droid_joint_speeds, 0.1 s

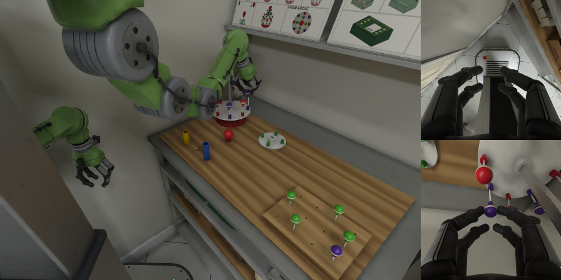R joints 24 34 13 68 140 107 68, 658 -489 163, 36 -28 -89, 61 79 0, 19, tips 18 -17 146, 18 18 146, -18 11 144, -18 -11 144. L joints -39 -55 55 101 44 -125 173, 241 70 25, 0 0 -100, 0 -100 0, 29, tips 18 23 147, 18 -22 146, -18 -22 146, -18 23 146. Torso joints 734. Base. Camera -320 -386 619, 80 7 -60, 5 -100 -6

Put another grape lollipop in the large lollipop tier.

[0.00, 0.01, -0.02, -0.03, 0.03, -0.06, 0.03, 0.97, 0.000, 0.000, 0.000, 0.000, 0.000, 0.000, 0.000, 0.000, 0.000, 0.000, 0.000, 0.000, 0.00, 0.00, 0.00, 0.00, 0.00, 0.00, 0.00, 0.77, 0.000, 0.000, 0.000, 0.000, 0.000, 0.000, 0.000, 0.000, 0.000, 0.000, 0.000, 0.000, 0.000, 0.000, 0.000, 0.00]
